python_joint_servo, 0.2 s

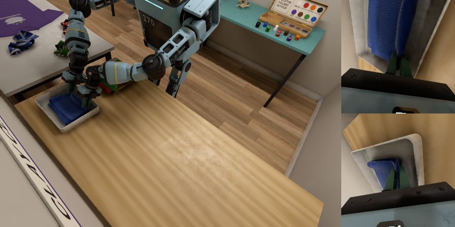R joints 96 20 -118 73 -128 45 -11, 628 -145 36, 53 0 -85, -85 -1 -53, 9. L joints 78 3 -86 58 36 -62 -23, 623 2 37, 52 -1 -85, -85 0 -52, 10. Torso joints 484. Base. Camera 832 748 844, -51 -37 -78, -68 72 10
right.servo_j([1.668, 0.352, -2.055, 1.275, -2.240, 0.781, -0.189])
right.gripper.move(0.009)
left.servo_j([1.357, 0.045, -1.502, 1.005, 0.621, -1.082, -0.398])
left.gripper.move(0.010)
torso.move(0.484)
base.move(0.000, 0.000, 0.000)

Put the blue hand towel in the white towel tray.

right.servo_j([1.668, 0.351, -2.054, 1.271, -2.235, 0.780, -0.194])
right.gripper.move(0.005)
left.servo_j([1.358, 0.045, -1.502, 1.002, 0.623, -1.082, -0.401])
left.gripper.move(0.005)
